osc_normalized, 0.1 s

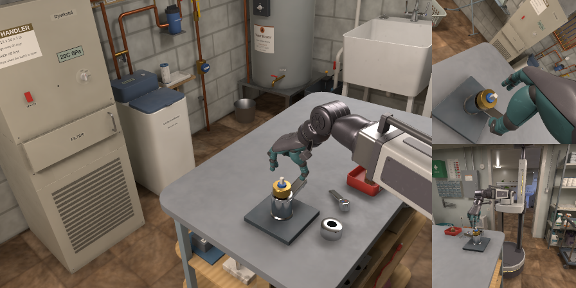R 666 -20 1060, 4 -13 -99, 97 23 1, 72, tips 15 4 122, 24 91 122, 6 91 123, -9 31 77, -18 32 70. Camera 75 590 1678, 71 -47 -53, -59 -80 -9

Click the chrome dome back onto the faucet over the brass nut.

[-0.053, -0.028, 0.004, -0.037, -0.029, 0.230, -0.56, 0.000, 0.000, 0.000, 0.000, 0.000, 0.000, 0.000, 0.000, 0.000, 0.000, 0.000, 0.000, 0.000, 0.000, 0.000]
